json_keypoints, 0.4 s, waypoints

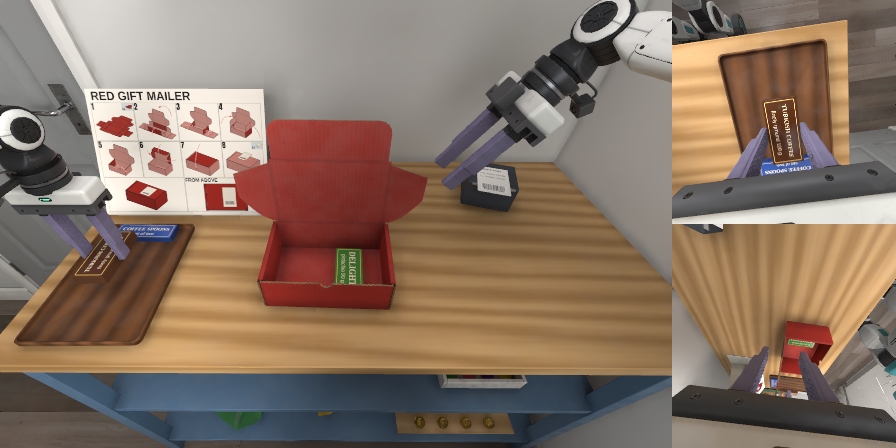R 604 -200 1069, 4 56 -83, -100 5 -1, 55. L 538 458 922, 0 1 -100, -1 100 1, 57. Base. Head 0 44. Camera 152 0 1370, 72 0 -69, 0 -100 0
{"right": {"points": [599.2, -267.1, 1168.8, 641.1, -201.7, 1069.8, 565.9, -198.1, 1069.0]}, "left": {"points": [538.3, 457.0, 1042.5, 537.7, 496.6, 922.8, 538.5, 419.5, 922.1]}, "base": [0.0, 0.0, 0.000], "head": [0.001, 0.768]}

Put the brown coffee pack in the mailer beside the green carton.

{"right": {"points": [599.1, -267.0, 1168.9, 641.1, -201.7, 1070.0, 565.8, -198.1, 1069.1]}, "left": {"points": [529.0, 297.0, 1072.1, 528.9, 334.3, 952.1, 528.2, 260.1, 952.0]}, "base": [-0.1, 0.1, 0.001]}
